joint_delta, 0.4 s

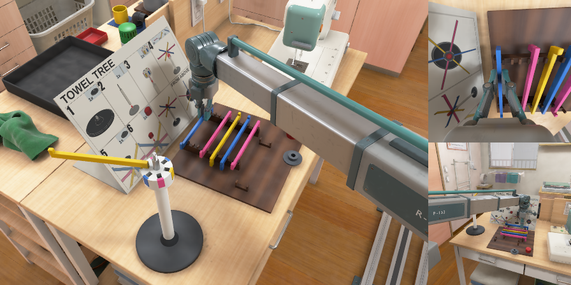R joints 25 82 179 179 0 -82 -119, 782 -345 52, 0 0 -100, -100 -7 0, 7. Torso joints 706. Camera 360 331 808, 33 -58 -74, -87 -50 0

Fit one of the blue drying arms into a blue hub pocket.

R497545495495500455503493
